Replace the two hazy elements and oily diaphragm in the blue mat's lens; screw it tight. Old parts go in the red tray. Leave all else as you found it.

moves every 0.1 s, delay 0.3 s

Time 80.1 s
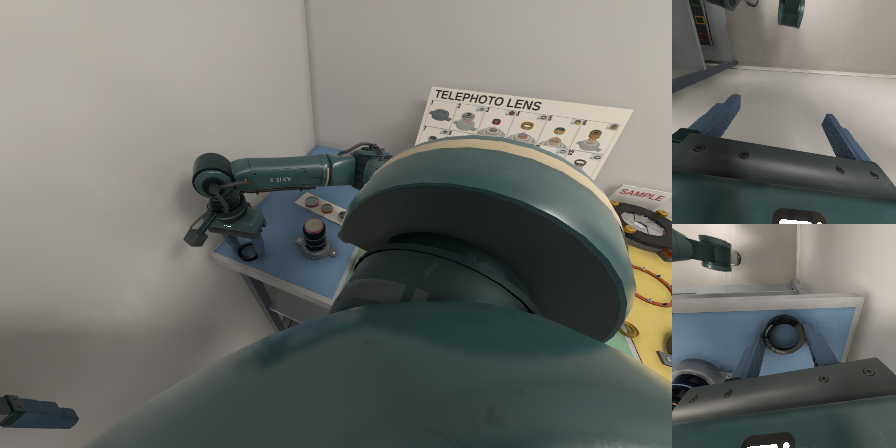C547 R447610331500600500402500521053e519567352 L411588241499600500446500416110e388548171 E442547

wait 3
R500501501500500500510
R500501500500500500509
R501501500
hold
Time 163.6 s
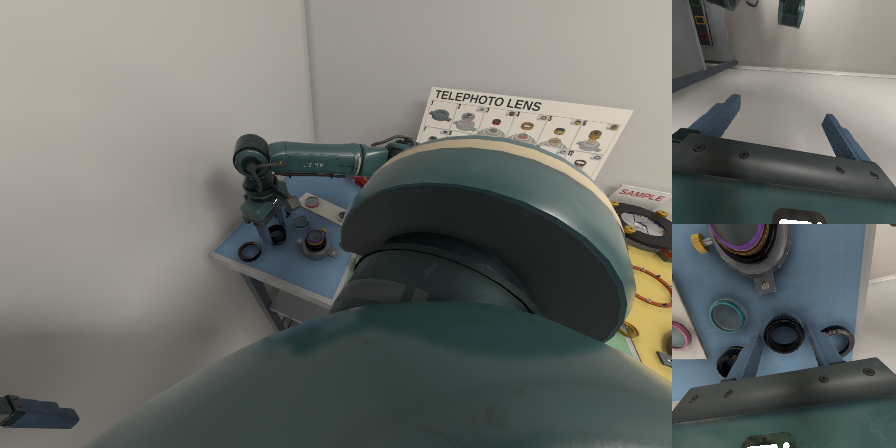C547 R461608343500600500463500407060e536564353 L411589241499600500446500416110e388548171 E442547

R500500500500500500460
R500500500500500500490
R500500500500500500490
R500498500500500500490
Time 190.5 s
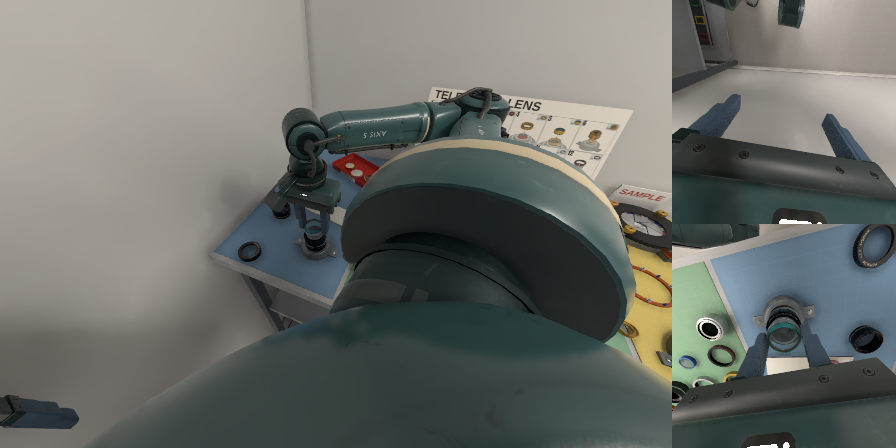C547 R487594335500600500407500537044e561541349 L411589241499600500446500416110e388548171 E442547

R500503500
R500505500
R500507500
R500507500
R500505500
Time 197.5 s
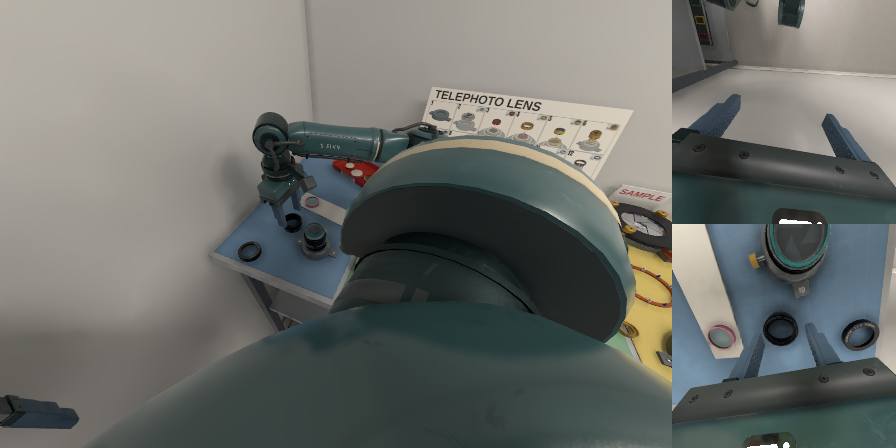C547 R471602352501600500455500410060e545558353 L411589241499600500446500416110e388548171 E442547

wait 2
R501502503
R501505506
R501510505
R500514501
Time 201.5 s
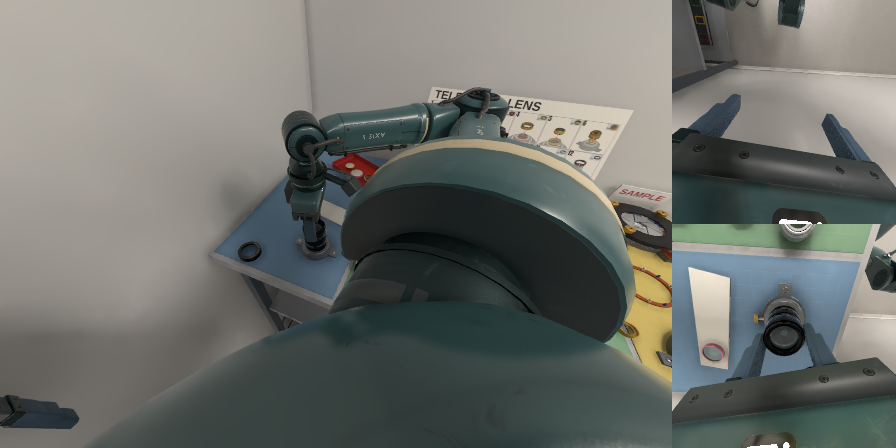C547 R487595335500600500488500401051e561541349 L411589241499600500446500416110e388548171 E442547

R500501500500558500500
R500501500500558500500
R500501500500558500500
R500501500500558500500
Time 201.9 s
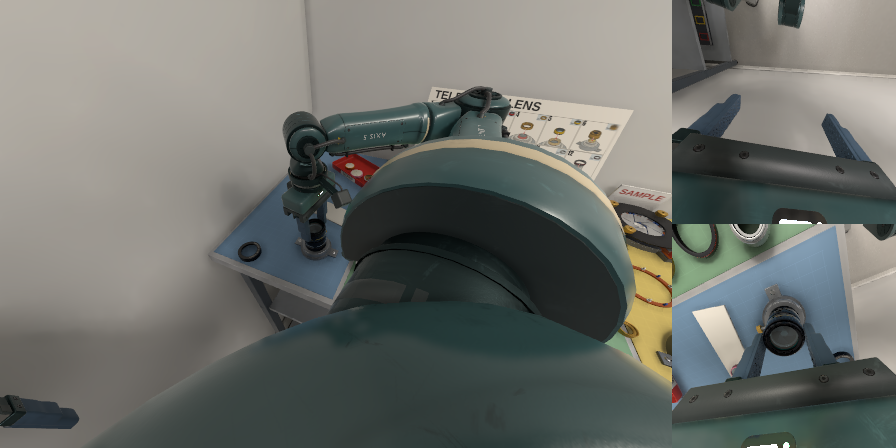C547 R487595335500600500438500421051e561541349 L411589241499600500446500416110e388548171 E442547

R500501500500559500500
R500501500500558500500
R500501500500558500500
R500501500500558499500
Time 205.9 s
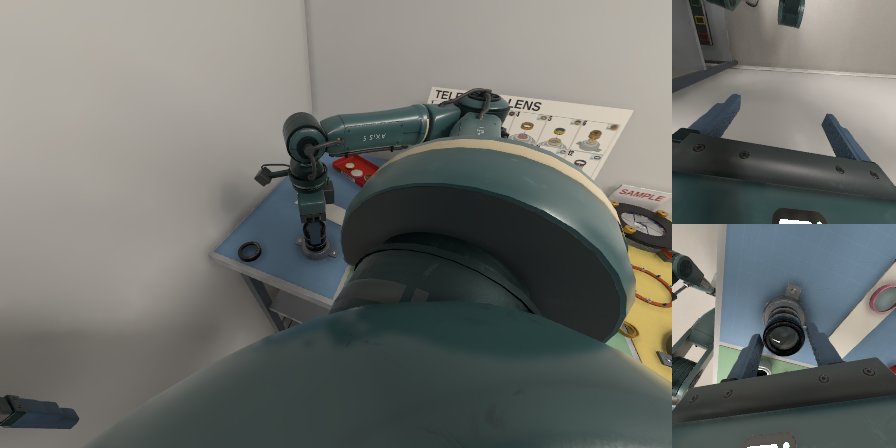C547 R487595335500600500475500597059e561542349 L411589241499600500446500416110e388548171 E442547

R500500500499445500460
R500500500499467500460
R500500500500494500460
R500500500501525500490
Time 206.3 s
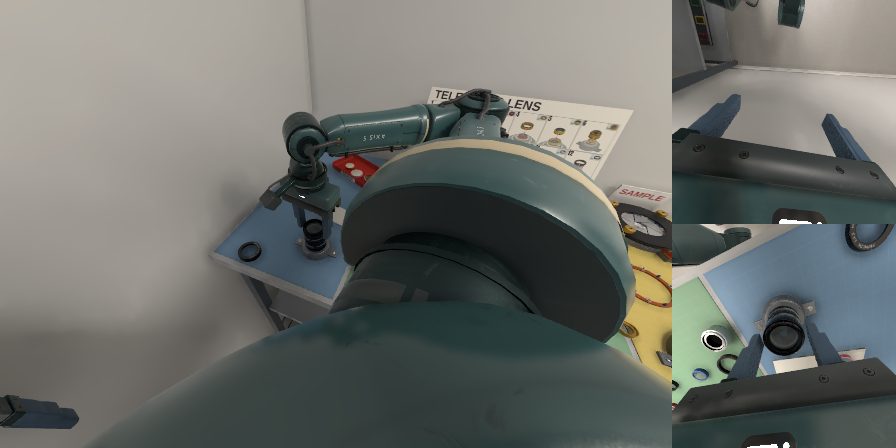C547 R487595335500600500409500542059e561542349 L411589241499600500446500416110e388548171 E442547

R500500500500547500490
R500500500500557500490
R500500500500560500500
R500500500500560500500
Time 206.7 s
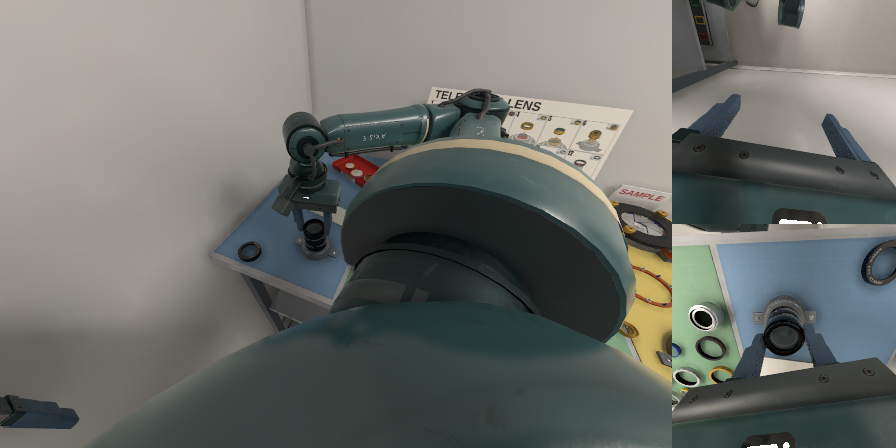C547 R487595335500600500404500529051e561542349 L411589241499600500446500416110e388548171 E442547

R500500500501559500500
R500500500501560499500
R500500500500560500500
R500500500501559500500
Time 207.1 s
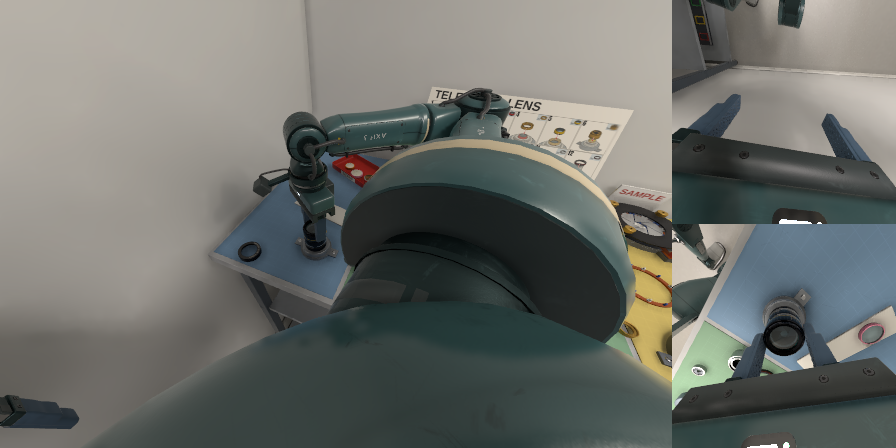C547 R487595335500600500459500591051e561541349 L411589241499600500446500416110e388548171 E442547

R500500500501559500500
R500500500500560500500
R500500500500559499500
R500500500500559499500
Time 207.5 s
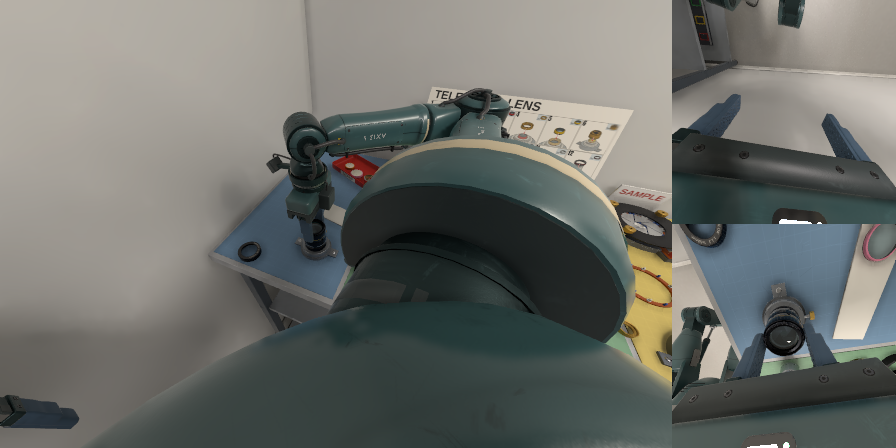C547 R487595335500600500544500590051e561542349 L411589241499600500446500416110e388548171 E442547

R500500500501559499500e499499502
R500500500501560499500
R500500500500560499500
R500500500500559499500
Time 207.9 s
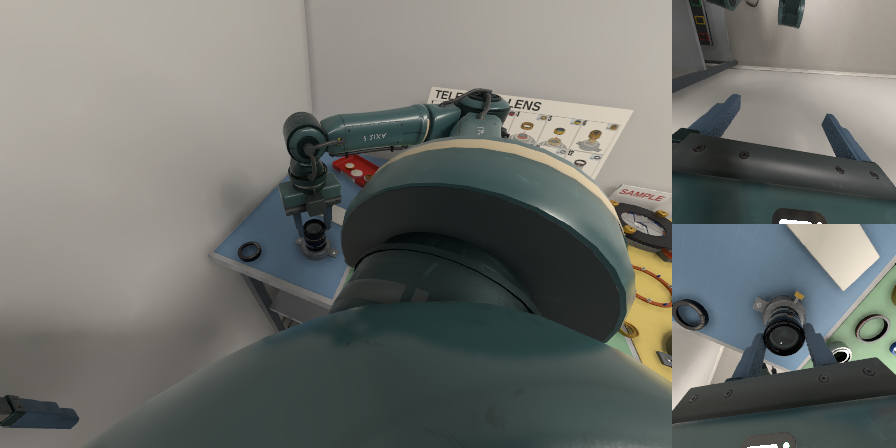C547 R487595335499600500597501524051e561542349 L411589241499600500446500416110e388548171 E442547

R500500500500555500500
R500500500500535500500
R499500500500514500500
hold
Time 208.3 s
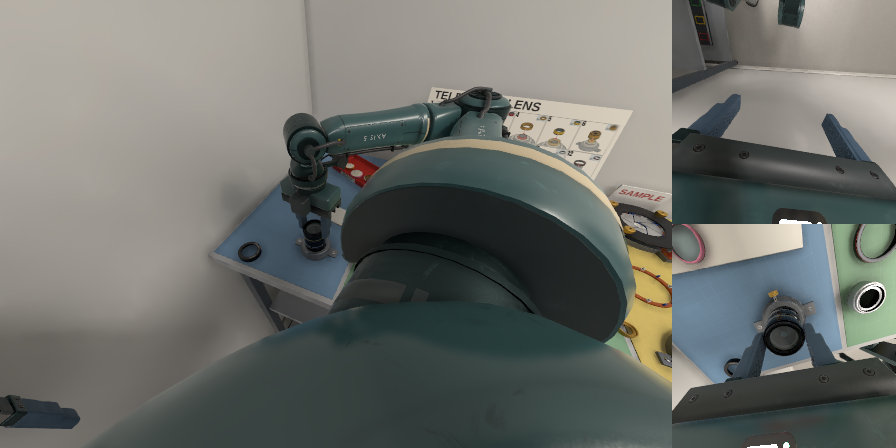C547 R487595335500600500580501440051e561541349 L411589241499600500446500416110e388549171 E442547

hold
R499500500499475500510
R500500500499450500508
R500500500500440500500
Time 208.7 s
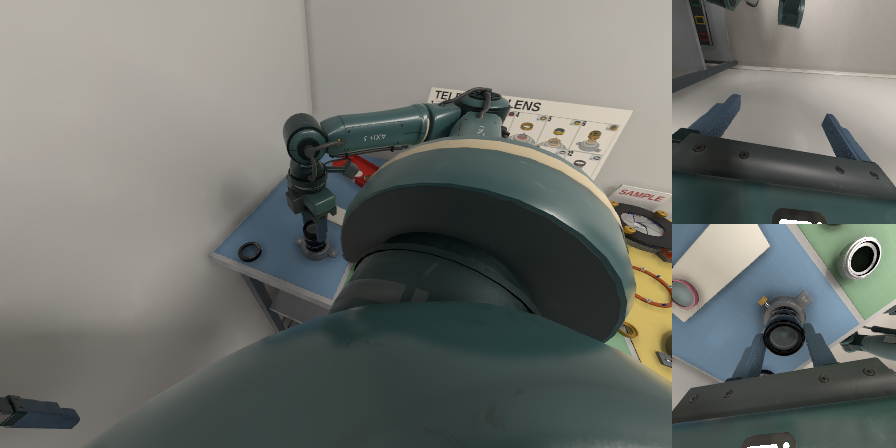C547 R487595335500600500557501418051e561541349 L411589241499600500446500416110e388549171 E442547

R500500500500440500500
R500500500500440500500
R500500500500441500500
R500500500500440500500
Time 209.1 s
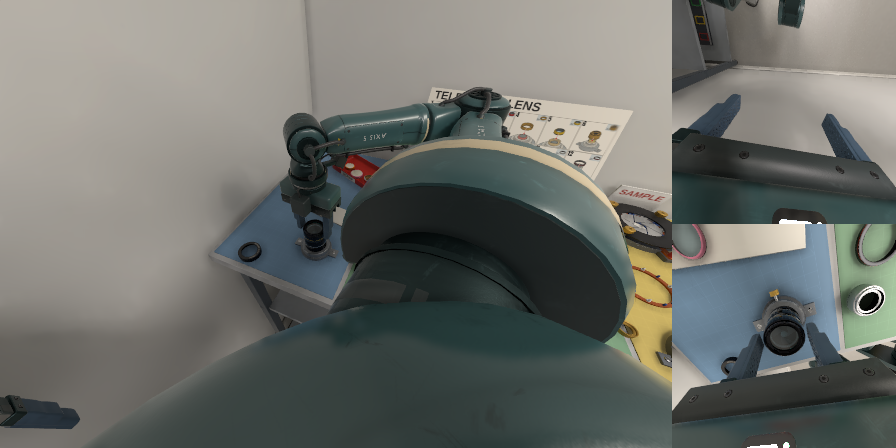C547 R487595335500600500593500462059e561541349 L411589241499600500446500416110e388549171 E442547

R500500500500440500500
R500500500500441500500
R500500500500440500500
R500500500499440500500
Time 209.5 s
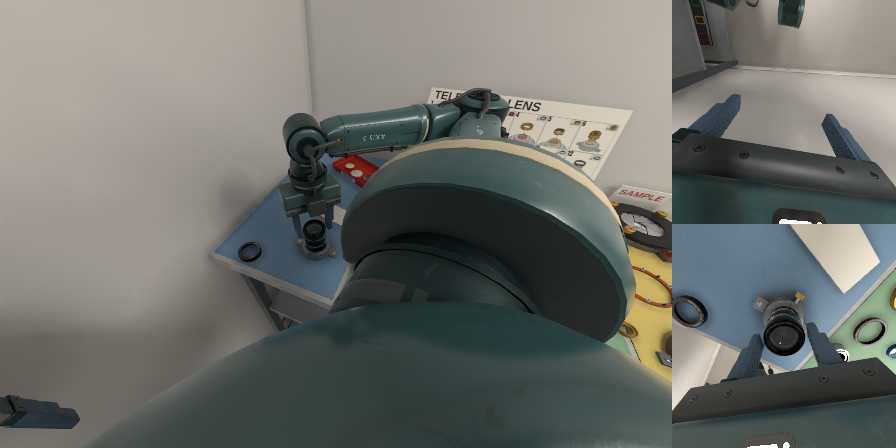C547 R487595335500600500588500548059e561542349 L411589241499600500446500416110e388548171 E442547

R500500500499441500500
R500500500500441500500
R500500500500440500500
R500500499500440500500
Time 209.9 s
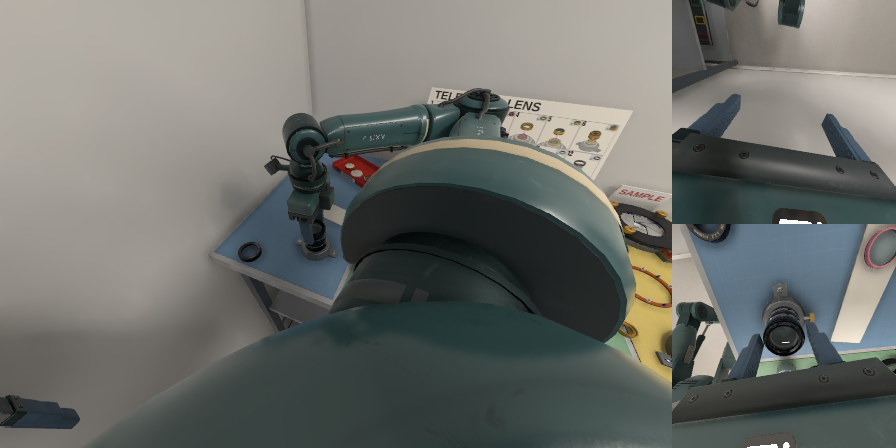C547 R487595335500600500518500598059e561542349 L411589241499600500446500416110e388548171 E442547

R500500500500440500500
R500500500500440500500
R500500500499444500460
R500500500499466500460
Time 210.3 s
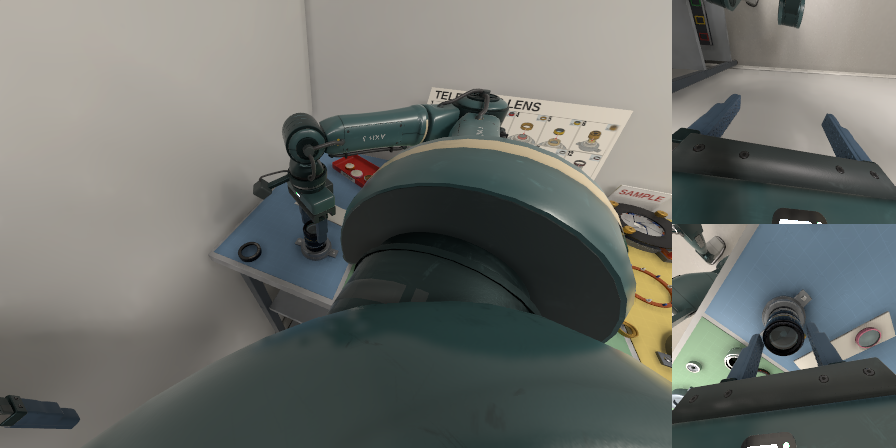C547 R487595335500600500436500577059e561542349 L411589241499600500446500416110e388548171 E442547

R500500500500495500460
R500500501501525500490
R500501501500546500490
R500501501500556500490
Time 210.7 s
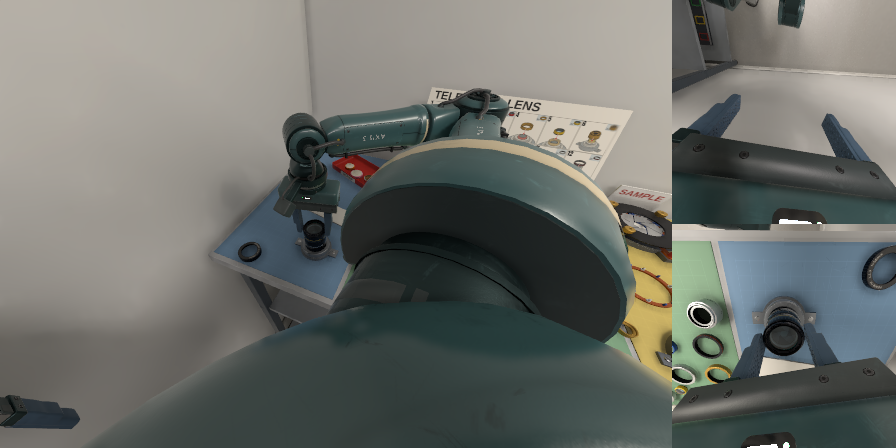C547 R487595335500600500401500514052e561542349 L411589241499600500446500416110e388548171 E442547

R500501500501558500500
R500501500501558500500
R500501500500558500500
R500501500500558500500
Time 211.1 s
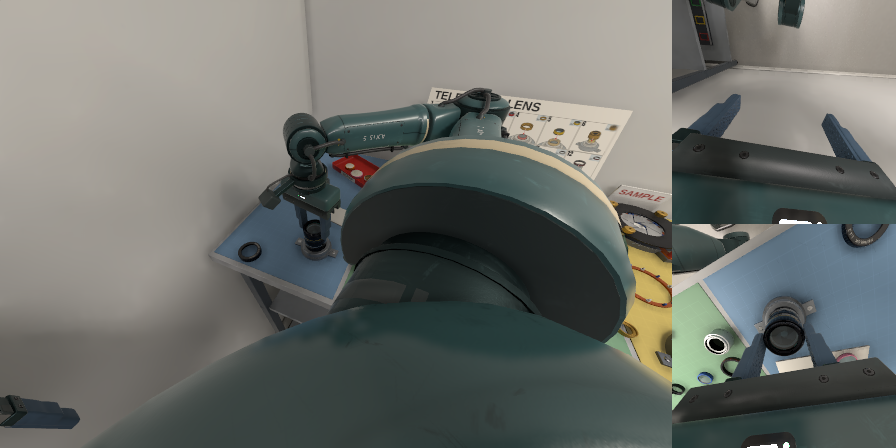C547 R487595335500600500424500565051e561541349 L411589241499600500446500416110e388549171 E442547

R500501500500558500500
R500500500500558500500
R500500500501559499500
R500501500501558499500
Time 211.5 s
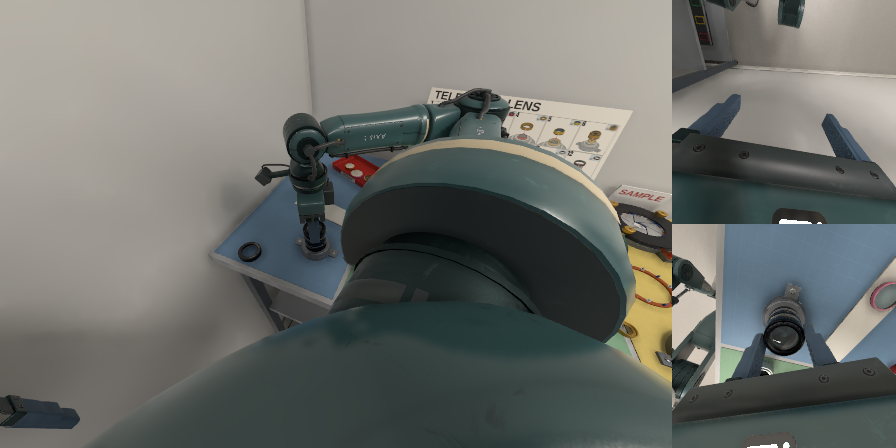C547 R487596335500600500499500600051e561542349 L411589241499600500446500416110e388549171 E442547

R500500500500558500500
R500500500501558500500
R500500500501557499500
R500500500500552500500
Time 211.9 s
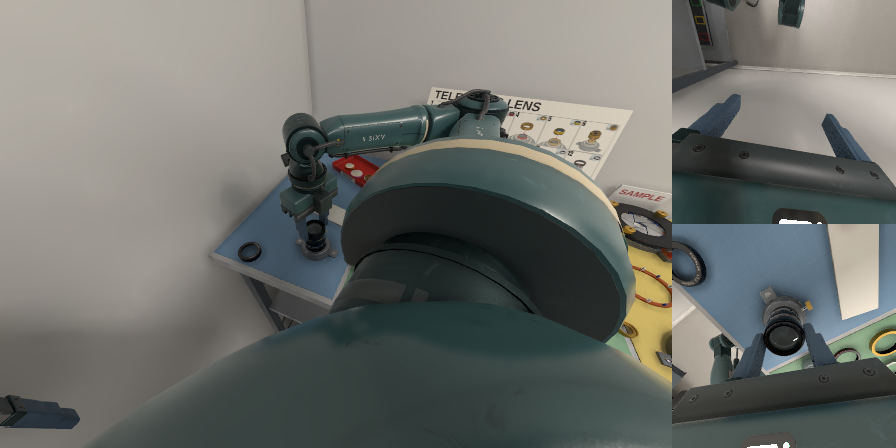C547 R487596335500600500575500566051e561542349 L411589241499600500446500416110e388548171 E442547

R500500499500546500500
R500500499500544499500
R500500500500544499500
R500500501500545500500
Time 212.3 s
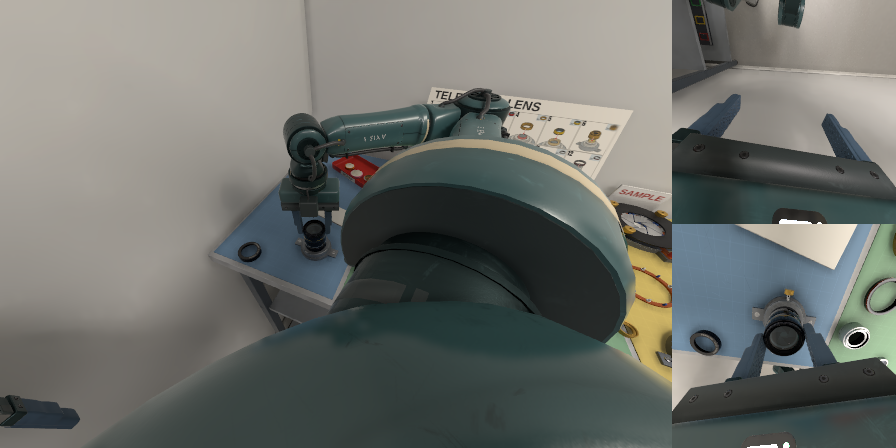C547 R487596335499600500600501491051e561541349 L411589241499600500446500416110e388548171 E442547

R500500500500542500500
R500500500500527500500
R500500500500511500500
hold
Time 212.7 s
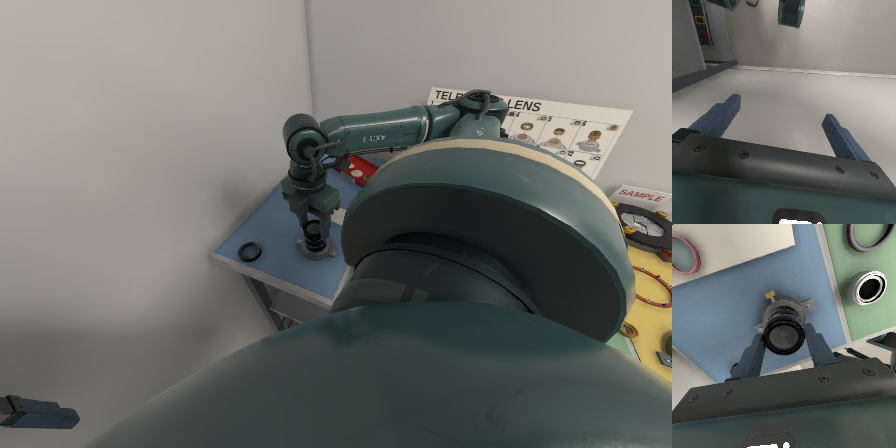C547 R487596335499600500576500435052e561542349 L411589241499600500446500416110e388548171 E442547

hold
R500500500500502500510
R500500500500502500509
hold
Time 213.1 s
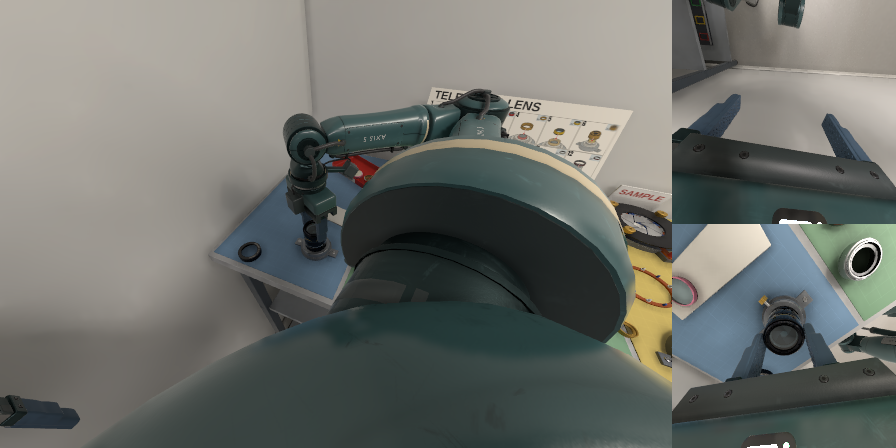C547 R487596335500600500559500419051e561542349 L411589241499600500446500416110e388548171 E442547

hold
hold
R500497500
R500493500
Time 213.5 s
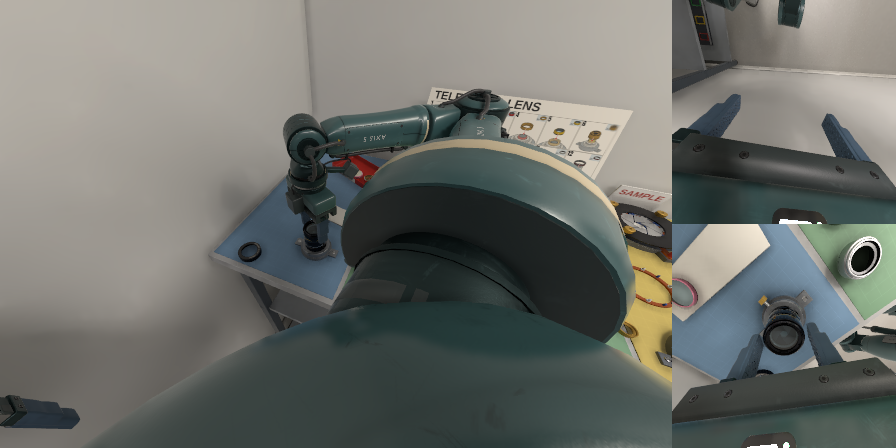C547 R487596335500600500558500418060e561542349 L411589241499600500446500416110e388548171 E442547

R500488500
R500485503500497500500
R498486514500485500500
R496490528500472499490
R494499539500465499500
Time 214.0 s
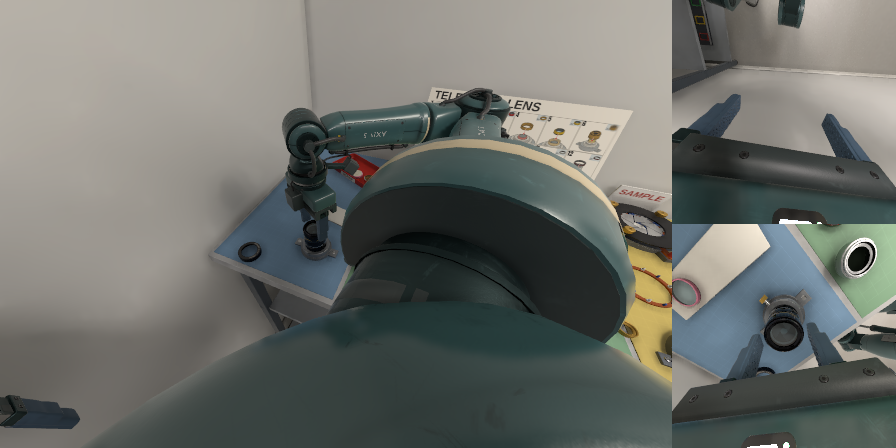C547 R487593335500600500558500418060e561541349 L411589241499600500446500416110e388549171 E442547

R494508546500463500500
R494514548500463500500e495504503
R494518548500463500500e492509503
R493522547500463500500
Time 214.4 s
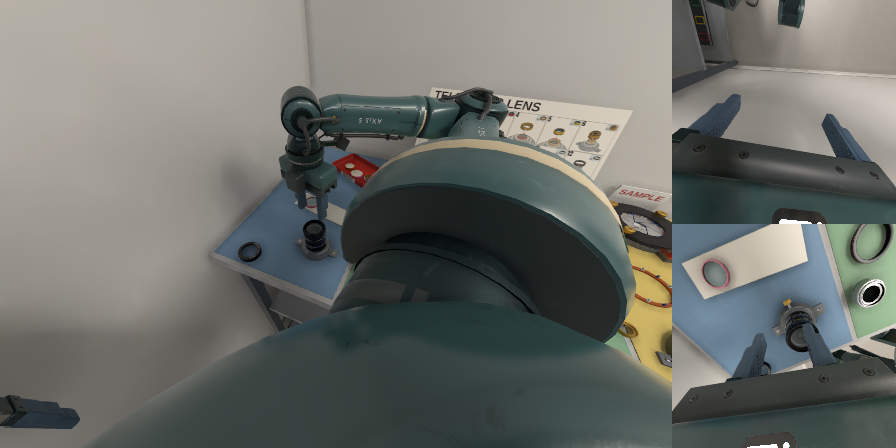C547 R486589345500600500582500443050e560542350 L411589241499600500446500416110e388549171 E442547

R495527542501463500500
R496527531501463501500
R497524519501466501500
R499515508501478500500
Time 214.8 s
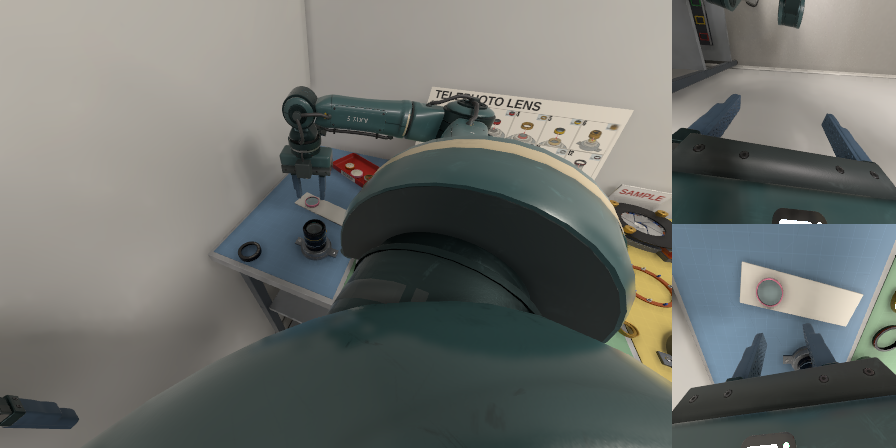C547 R483596366500600499600500494050e557546351 L411589241499600500446500416110e388548171 E442547

R500505502
hold
hold
hold
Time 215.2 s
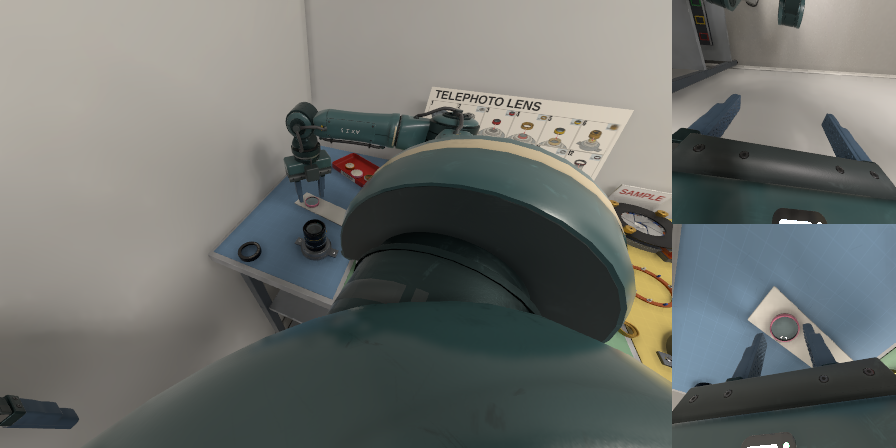C547 R482605375500600500592500538050e554550351 L411589241499600500446500416110e388548171 E442547

R500506500
R501511501
R501511500
R500506500
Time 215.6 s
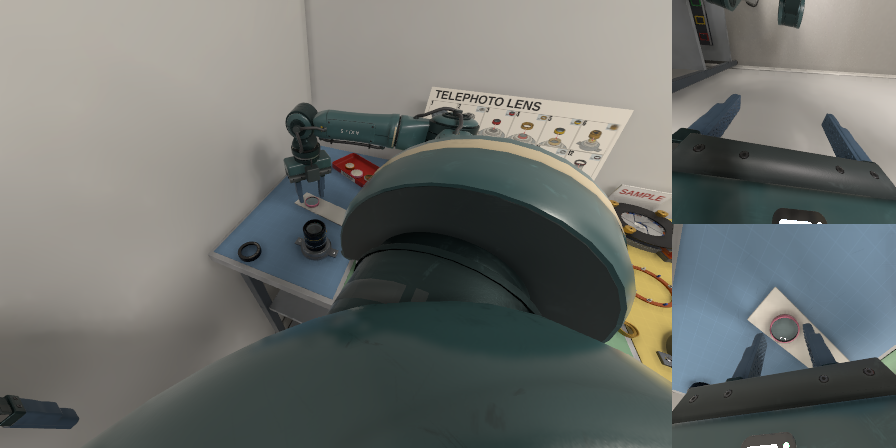C547 R482605375500600500592500539050e554550351 L411589241499600500446500416110e388548171 E442547

R499503500
R500501500500500500460
R500500500500500500460
R500500500500500500460
